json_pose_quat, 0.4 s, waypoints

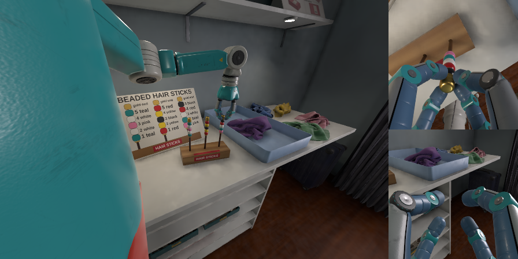R 319 -28 141, 85 53 0, 38 -61 -70, 30, tips 0 -22 123, 22 0 123, 0 21 123, -22 0 123. L 497 437 199, -1 3 -100, 100 -6 -1, 14, tips 0 9 122, 17 0 123, 0 -18 123, -10 0 122. Base. Head 58 28. Camera 124 77 404, 47 75 -47, 85 -53 0
{"right": {"position": [0.319, -0.028, 0.141], "rotation": [0.437, -0.705, 0.074, -0.554], "gripper": 0.030, "thumb": [0.000, -0.022, 0.123], "index": [0.022, 0.000, 0.123], "middle": [0.000, 0.021, 0.123], "ring": [-0.022, 0.000, 0.123]}, "left": {"position": [0.497, 0.437, 0.199], "rotation": [0.015, -0.727, -0.686, -0.009], "gripper": 0.014, "thumb": [0.000, 0.009, 0.122], "index": [0.017, 0.000, 0.123], "middle": [0.000, -0.018, 0.123], "ring": [-0.010, 0.000, 0.122]}, "base": [0.000, 0.000, 0.000], "head": [1.013, 0.488]}

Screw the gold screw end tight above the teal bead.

{"right": {"rotation": [0.440, -0.704, 0.078, -0.552], "gripper": 0.029, "index": [0.021, 0.000, 0.123], "ring": [-0.021, 0.000, 0.123]}, "left": {"position": [0.494, 0.440, 0.208], "gripper": 0.028, "thumb": [0.000, 0.018, 0.122], "index": [0.020, 0.000, 0.123], "middle": [0.000, -0.021, 0.123], "ring": [-0.019, 0.000, 0.122]}}
